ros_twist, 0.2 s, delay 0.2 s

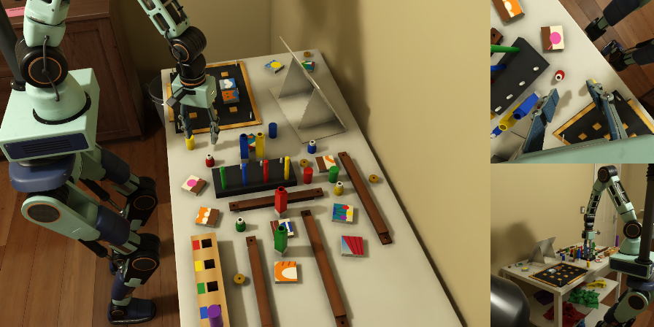R 382 -81 890, 0 1 -100, -88 47 1, 64. Base. Camera 383 -996 1730, 9 68 -73, 98 -17 -4

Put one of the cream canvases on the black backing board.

twist: {linear: {x: -0.066, y: -0.190, z: -0.045}, angular: {x: 0.02, y: -0.02, z: -0.32}}
gripper: {position: 0.064}
cmd_vel: {linear: {x: 0.000, y: 0.000}, angular: {z: 0.00}}
